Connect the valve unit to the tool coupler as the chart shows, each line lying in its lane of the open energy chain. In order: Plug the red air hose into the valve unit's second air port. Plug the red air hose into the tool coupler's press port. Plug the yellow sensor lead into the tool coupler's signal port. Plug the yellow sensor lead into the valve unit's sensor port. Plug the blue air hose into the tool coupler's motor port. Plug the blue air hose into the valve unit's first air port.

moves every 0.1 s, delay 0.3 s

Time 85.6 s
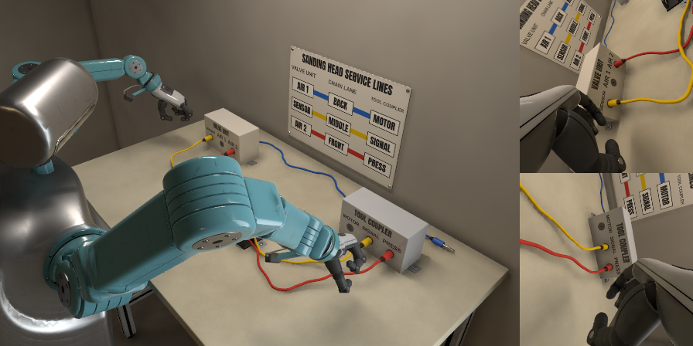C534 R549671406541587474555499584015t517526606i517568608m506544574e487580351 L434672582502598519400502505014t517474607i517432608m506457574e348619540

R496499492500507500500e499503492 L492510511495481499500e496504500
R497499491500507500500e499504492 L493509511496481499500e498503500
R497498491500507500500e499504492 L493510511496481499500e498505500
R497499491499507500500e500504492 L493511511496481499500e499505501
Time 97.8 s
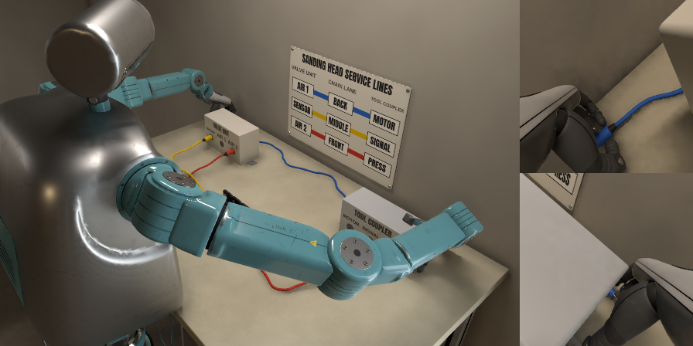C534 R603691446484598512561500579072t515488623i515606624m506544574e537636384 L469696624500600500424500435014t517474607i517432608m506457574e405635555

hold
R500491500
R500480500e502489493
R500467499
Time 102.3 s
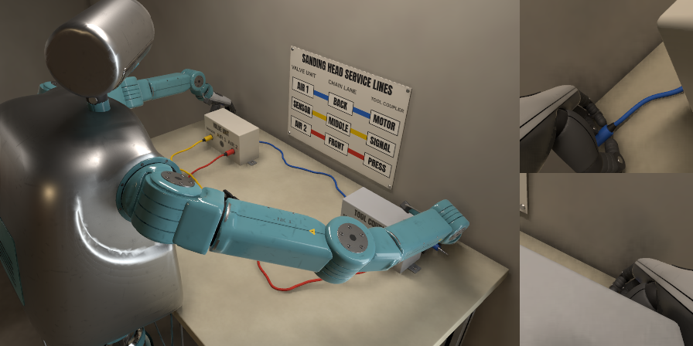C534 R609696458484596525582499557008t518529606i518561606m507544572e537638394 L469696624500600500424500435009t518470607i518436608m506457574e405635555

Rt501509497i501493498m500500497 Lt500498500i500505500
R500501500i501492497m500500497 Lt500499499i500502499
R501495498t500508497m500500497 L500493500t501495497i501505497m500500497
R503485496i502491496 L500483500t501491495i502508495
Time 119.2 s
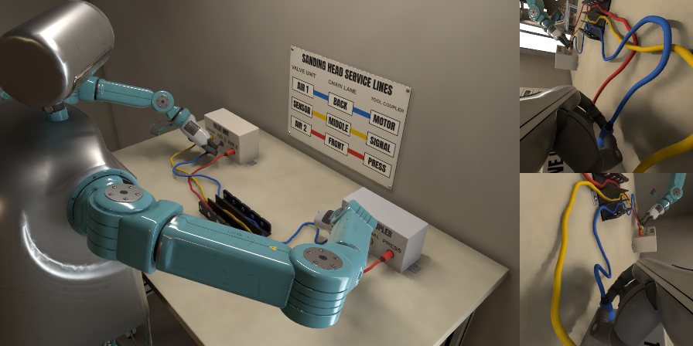C534 R551687459544581539434500575004t518533606i518559607m507545562e522623362 L465689561542583538434500575003t518467606i518442607m507455562e364626549

R501500501 L502497504
R502499502t499505497i502491495 L503495506t500483491i504518487
R503499502t499506497 L504494507t500482491i504519487
R503499502 L505494508i504519486
R503500502 L506495508
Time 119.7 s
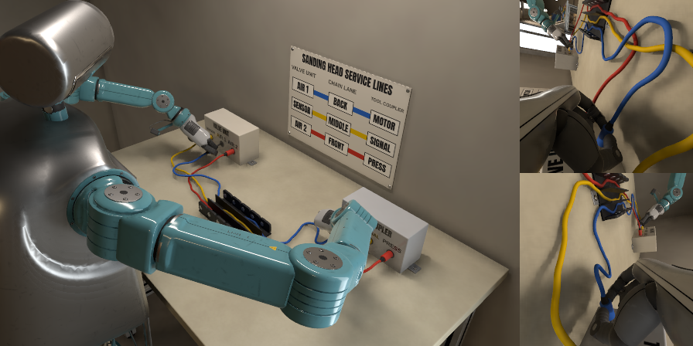C534 R551687459544581539434500575004t518533606i518559607m507545562e522623362 L465688561542583537434500575003t518467606i518442607m507455562e364626549

R503500503 L507496509
R503501504t500508496i502489493 Lt501481489i503518488
R504501504t500510495i502487492 L508496510
R505501505t500512494i502486491 L510496511
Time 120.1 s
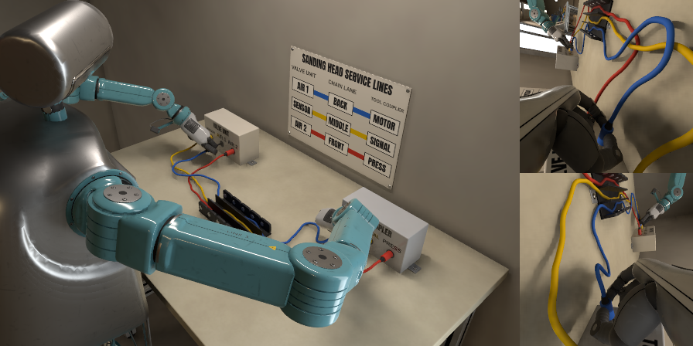C534 R552687459544581539434500575004t518533606i519558607m507545562e522623363 L465688561541583537434499575003t519466606i519442607m507455562e365626549

R506500506t500514492i502484490 L511497512
R507500507t500516491i501483489 L512497513t499483492
R508501507t500517490i501483488 L513497515
R509500507 L510501509500499500500t499486493i502512494
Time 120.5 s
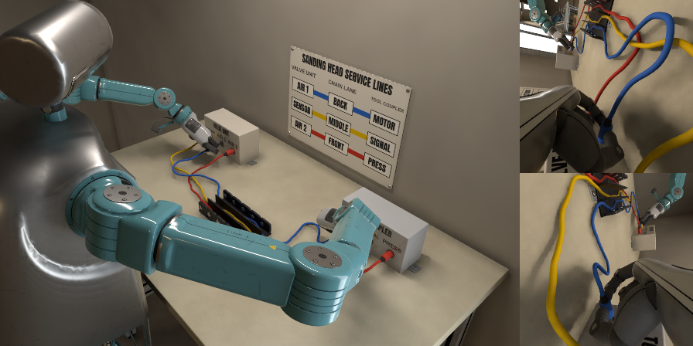C534 R553687460544581539434500575004t519533606i521558607m507545562e522624364 L466688562541583537434499575002t522465603i519442607m507455562e366626549

R511499509i504482488 L508500507t499485492i502513493m500501502
R511498510 L507501506
R510498510t500516492i502483490 L506500506t500484490i503515491
R499500500500500500500 L499501499t500483489i503515490
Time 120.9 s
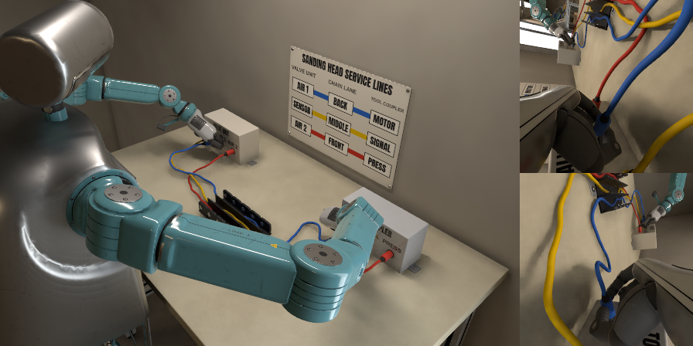C534 R555687461544581538434500575003t520534604i520558606m507545562e522625366 L470686566542582538433500575000t521459604i520449605m507455562e370627550

Li503516490
Lt500482488i503516489
hold
Lt501481487i504517488
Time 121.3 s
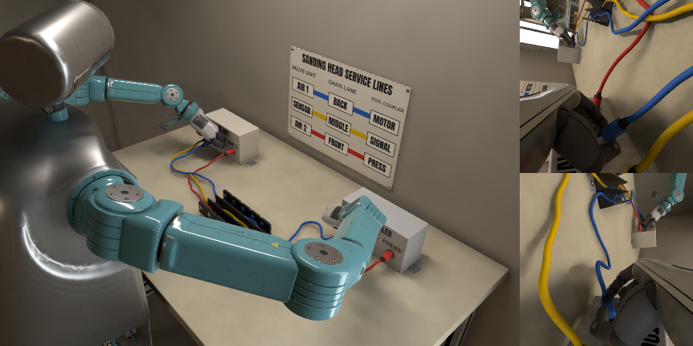C534 R556687462544581539434500575003t519534605i520558607m507545562e522625367 L470687567542582538433500574000t520459605i520450606m507455562e370627550

hold
hold
R499501501
R500501502 Lt501480486
R500501502
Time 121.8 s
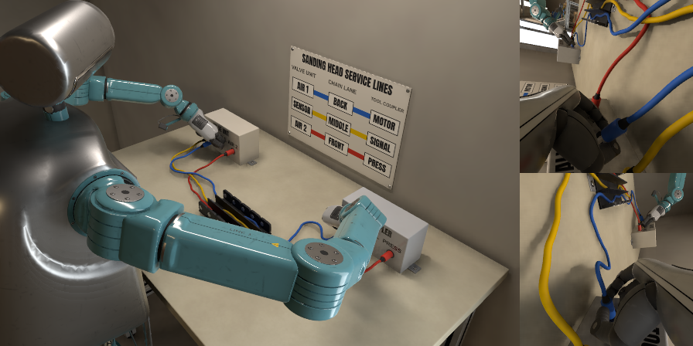C534 R556687462544581538434500575003t519534605i520558607m507545562e522625367 L470687567542582538433500574000t520459606i519450607m507455562e370627550

R501501503
Lt501482487i504516488
Li504515488
Lm500500501
Lt501481487i504516488
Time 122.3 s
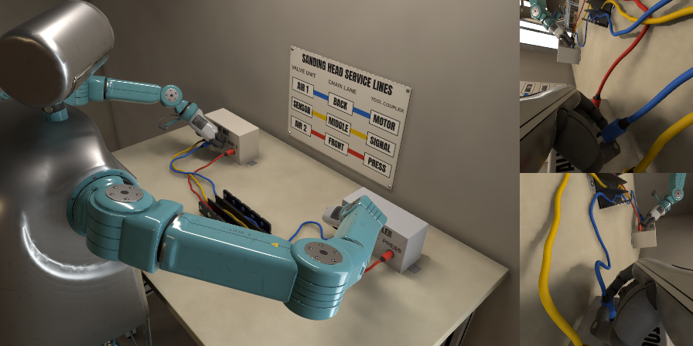C534 R556687462544581538434500575002t519534605i520558607m507545562e522625367 L470687567542582538433500574000t520459606i519450607m507455563e370627550

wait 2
R499501501 L499500500t501482487
R498501500 Li504515488
R497501499 L499500499
R496501499 L499500499i504516488
R496501499
L499500500
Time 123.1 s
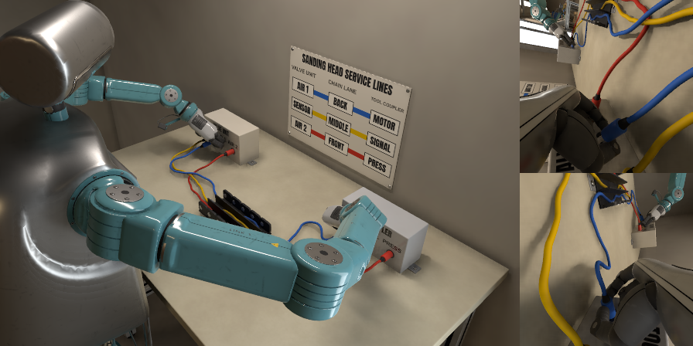C534 R556687462544581539434500575002t519534605i520558607m507545562e522625367 L470687567542582538433500574000t520459606i519450607m507455563e369627550

Rt502517490i503483488
hold
hold
hold
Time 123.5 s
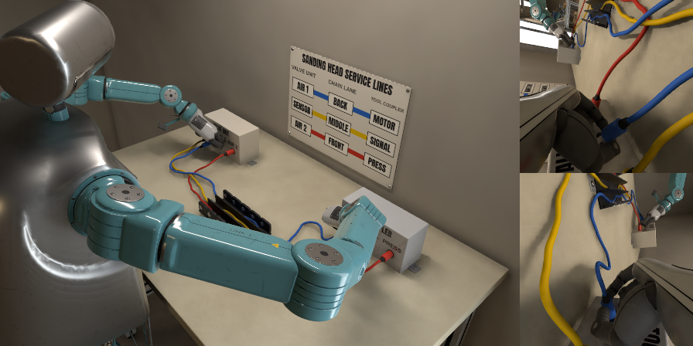C534 R556687462544581539434500575002t518534605i520558608m507545562e522625367 L470687566542582538433500574000t520459606i519450607m507455563e369627550

hold
R500500500500500500500
hold
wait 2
Rt501510495i502489493 Lt500483488i503514489m500500501
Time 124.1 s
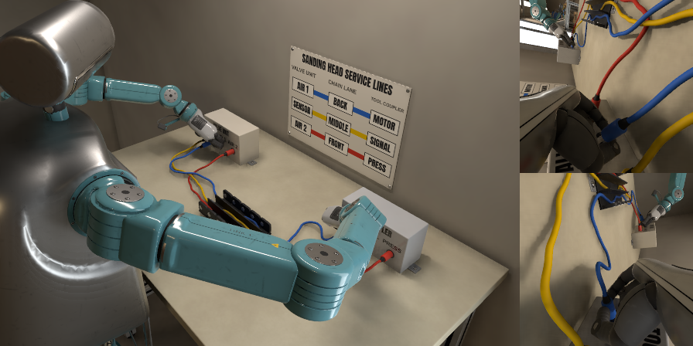C534 R556687462543581538434500575002t518534605i518558608m507545562e522626367 L470687566542582538433500574000t520459606i519450607m507455563e369627550

Rt500502499i500498499 Lt499492495i501505495m500500502
Rt500499500i500501500 Lt498505498i499492499m500501507
R499500500t500498500i500501500 Lt497512502i498485501m500501509
Rt500497501i500501500
Rt500497501i500502500 Lt499509503m500500505
Rt500496500i500504499 Lt500503499
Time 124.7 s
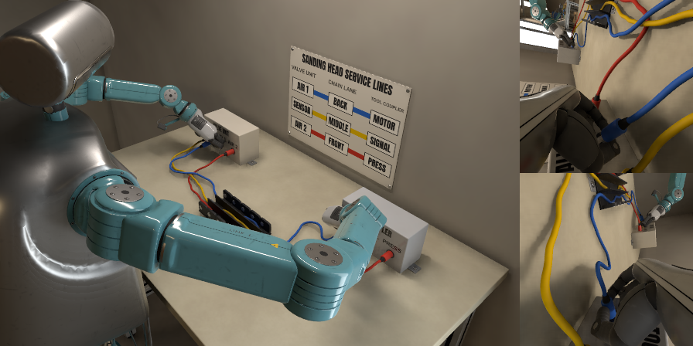C534 R556687462544581539434500575004t518533606i518560608m507545562e522625367 L470687566542582538433500574000t519460605i519447606m507456567e369627550

Rt500496499i500503499
Rt500498499i500503500m500500501
Rt500501500m500499505
R499500499m500498507 L499500499t500501500
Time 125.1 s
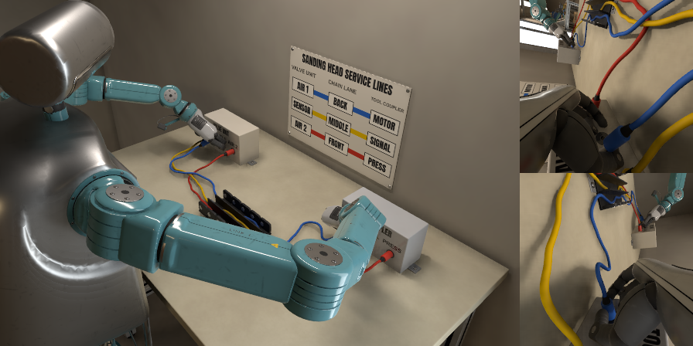C534 R556687462544581538434500575010t518529606i518563608m507545562e522625367 L470687566542582538433500574010t518471607i517435608m507456574e369627550

R496500497499501501500m500498508 L497500497500501500500
R493500495t499500501m499500506 L494501494499502501500
R490499494498502502500m499500505 L490501491498503501500
R490500494498502503500 L489501491498503501500
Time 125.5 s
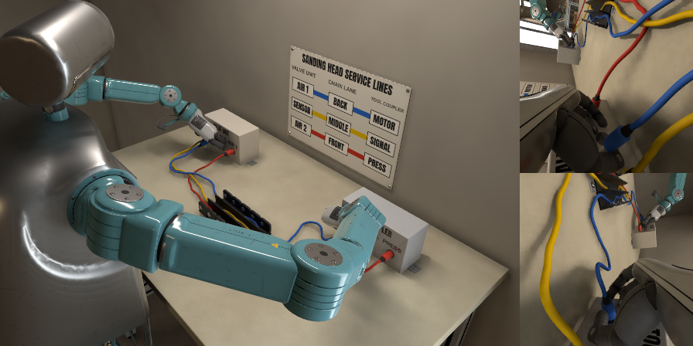C534 R555687462544581538434500575010t518529606i518565608m507544568e522625366 L469687566542582538433500574010t518471606i517435608m507456574e369627550

Rm500500502 L493500494
R498500499 L498500498
hold
hold
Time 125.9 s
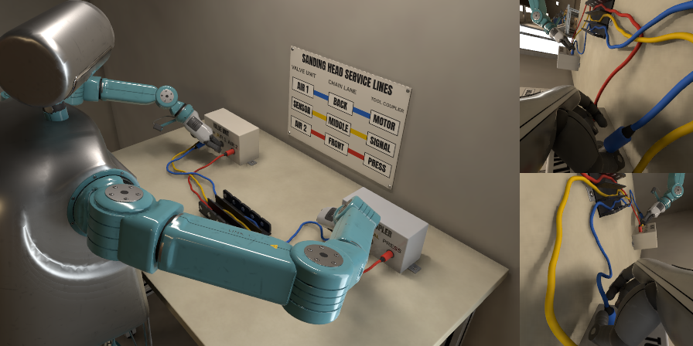C534 R552687459542584535436500577010t517529607i518565608m506543574e522624364 L466687563542584535436500577011t518471606i517435608m507456574e365627549

hold
Rt501503500i500498500 Lt500498500i500503500
Rt500505500i500495500 Lt500495500i501505500
Ri500495500 Li501505500
Ri500495500 Li501506500
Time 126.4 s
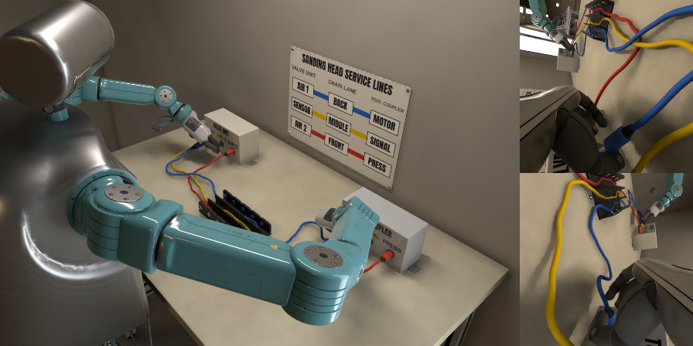C534 R551687459542584535436500577010t517529607i518565608m506543574e522624363 L465687562542584535436500577011t518471606i517435608m507456574e365627549

Ri500495500 Lt500498500i501505500
Rt500499500i500495500 Li500505500
Rt500496500i501494500 Lt500498500i500506500
Ri501494499 Lt500497500i500505500
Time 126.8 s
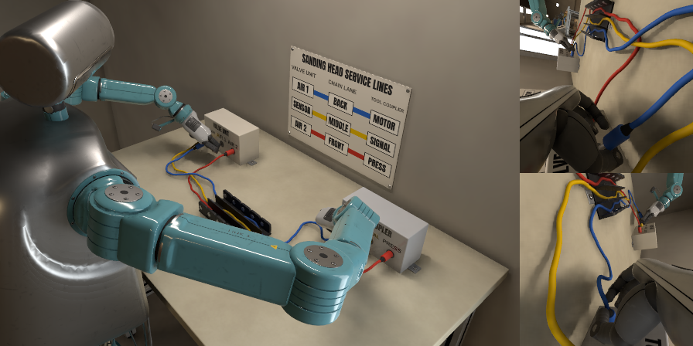C534 R551687459542584535436500577003t517534607i518560608m506543574e522624363 L465687562542584535436500577003t518467606i518441608m507456574e365627549

Ri501494499 Lt500496500i501504499
Ri500495499 Lt500496500
Ri500495499 Lt500496500
Rt500502499i500499499 Lt500496500i500501500
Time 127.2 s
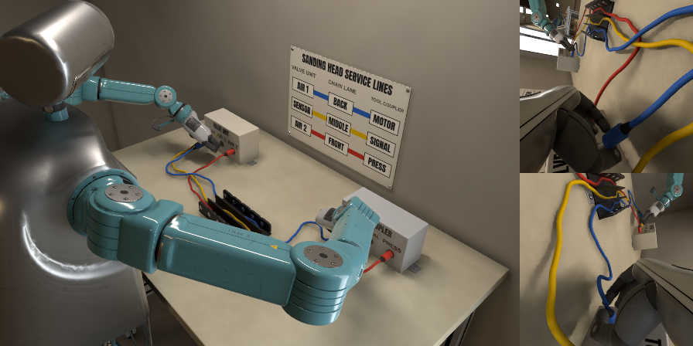C534 R551687459542584535436500577003t517530607i519553608m506543574e522624364 L465687562542584535436500577000t518464607i519447609m507456574e365627549

Rt501509496i501493495m500500498 Lt500495500
Rt502516492i503487490m500500497 Lt500498498i500502499
Rt502517492i503486490 Lt501492495i501508495m500500498
Rt502512495i502489493m500500497 Lt502486490i503514490m500500497
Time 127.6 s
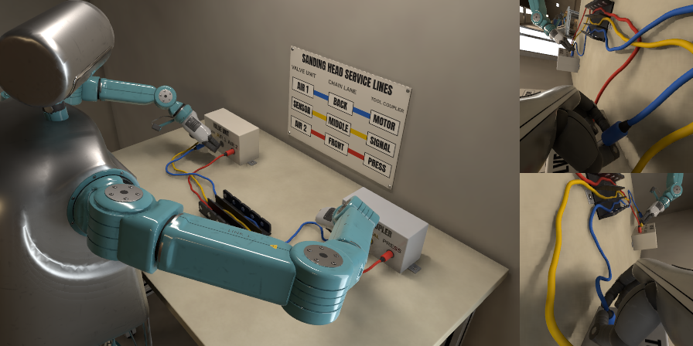C534 R551687459542584535436500577002t517531607i519551608m506543574e522624364 L465687563542584535436500577000t518461607i519448608m507456574e365627549

Rt502513494i503487492m500500497 Lt503480486i504518486m500500497
Rt502515492i503485490m500500497 Lm500500497
Rt503517490i504483488m500500497 Lm500500497
Rt503519488i504482486m500500497 Lm500500497
